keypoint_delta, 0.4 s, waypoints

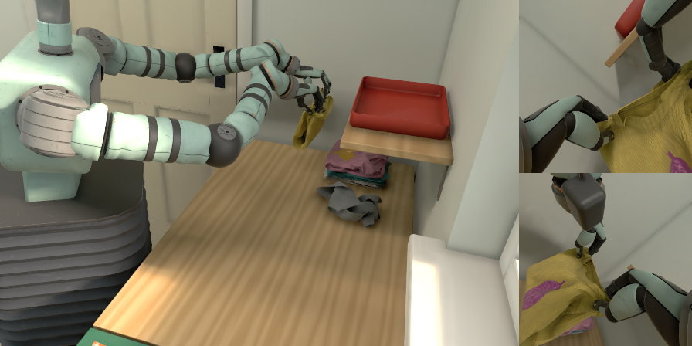R 162 483 1137, 35 92 18, 82 -39 42, 0, tips 18 36 102, 16 50 105, 4 47 104. L 199 483 1256, 40 92 2, -91 40 -5, 2, tips 10 -36 103, 17 -49 104, 4 -51 105. Base. Camera 723, 1 52 86, 100 -2 0

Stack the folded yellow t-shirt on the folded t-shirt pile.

R511500512502499501502499501t497514494i501486494m500496498 L510501512506498501498501500t505484493i500511495m500507497 B500500500
